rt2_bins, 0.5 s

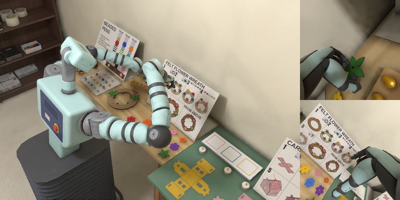R 436 -282 360, 0 0 -100, 100 0 0, 61, tips 13 -11 103, 13 89 104, 5 37 63. L 700 139 33, 6 -1 -100, -99 11 -6, 18, tips 14 -17 90, 14 -58 92, 5 -36 59. Base. Camera -309 -1052 1253, 48 57 -66, 77 -64 0

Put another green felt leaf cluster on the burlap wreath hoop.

0 128 128 128 128 128 128 63 128 128 128 128 128 128 128 128 128 59 156 147 127 128 169 204 128 128 128 128 128 128 128 128 128 128 128 128
